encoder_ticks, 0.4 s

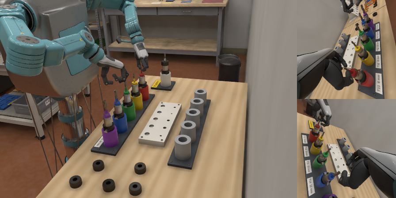R joints 83 47 -104 141 35 -66 71, 330 -95 233, 0 0 -100, 82 57 0, 10, tips 17 29 106, 18 65 108, 7 43 74. L joints 59 73 -90 134 42 -41 31, 328 206 171, 0 0 -100, -71 70 0, 6, tips 17 -31 107, 18 -62 108, 6 -44 72. Torso joints 476. Base. Camera 805 -1008 702, -31 83 -47, 95 32 -6
2997,2586,863,3652,2449,1294,2852,10,17,29,106,18,65,108,7,43,74,2720,2874,1022,3569,2522,1581,2400,6,17,-31,107,18,-62,108,6,-44,72,476,0,0,2048

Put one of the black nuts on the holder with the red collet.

2997,2586,863,3652,2448,1294,2852,10,17,29,106,18,65,108,7,43,73,2737,2883,1031,3586,2551,1565,2391,6,17,-32,107,18,-62,107,6,-44,74,476,0,0,2048
